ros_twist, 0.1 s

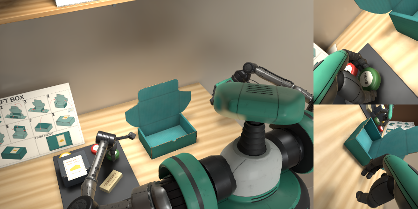R 530 -275 1004, 34 0 -94, 0 100 0, 36, tips 15 21 125, 23 72 125, 6 73 125, -10 40 66, -22 39 60. L 549 271 910, 2 0 -100, -97 22 -2, 49, tips 15 -15 124, 24 -78 125, 7 -78 125, -10 -41 57, -22 -41 52. Base. Camera -410 470 1912, 72 -32 -61, -43 -90 -4

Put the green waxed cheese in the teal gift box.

right_twist: {linear: {x: 0.000, y: 0.000, z: 0.000}, angular: {x: 0.00, y: 0.00, z: 0.00}}
right_gripper: {position: 0.037}
right_thumb: {thumb_x: 0.000, thumb_y: 0.000, thumb_z: 0.000}
right_index: {index_x: 0.000, index_y: 0.000, index_z: 0.000}
right_middle: {middle_x: 0.000, middle_y: 0.000, middle_z: 0.000}
right_ring: {ring_x: 0.000, ring_y: 0.000, ring_z: 0.000}
right_little: {little_x: 0.000, little_y: 0.000, little_z: 0.000}
left_twist: {linear: {x: -0.028, y: -0.122, z: 0.137}, angular: {x: -0.01, y: -0.01, z: -0.36}}
left_gripper: {position: 0.034}
left_thumb: {thumb_x: 0.000, thumb_y: 0.000, thumb_z: 0.000}
left_index: {index_x: 0.000, index_y: 0.000, index_z: 0.000}
left_middle: {middle_x: 0.000, middle_y: 0.000, middle_z: 0.000}
left_ring: {ring_x: 0.000, ring_y: 0.000, ring_z: 0.000}
left_little: {little_x: 0.000, little_y: 0.000, little_z: 0.000}
cmd_vel: {linear: {x: 0.000, y: 0.000}, angular: {z: 0.00}}
